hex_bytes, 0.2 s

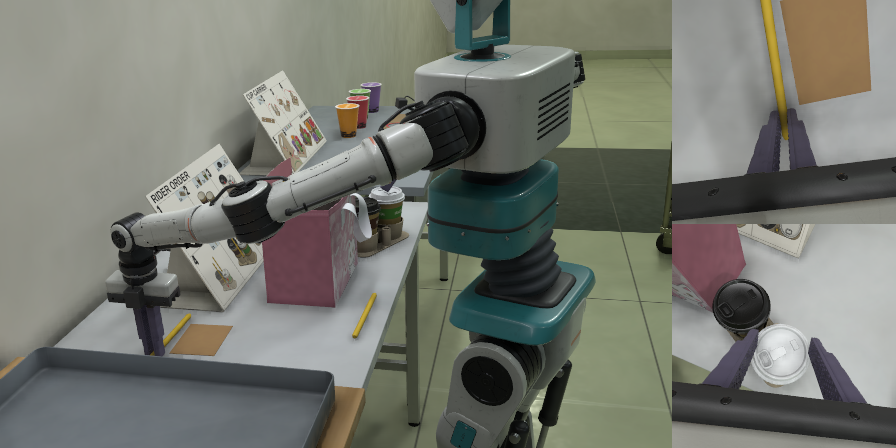R 98 619 1910, -58 82 -2, -4 0 100, 69. L -395 761 1332, 1 100 6, 97 0 -24, 10. Base. Camera 775, -2 36 93, 100 5 0

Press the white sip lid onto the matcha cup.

7FD80080380080080090C800800800800800800EF9800800800
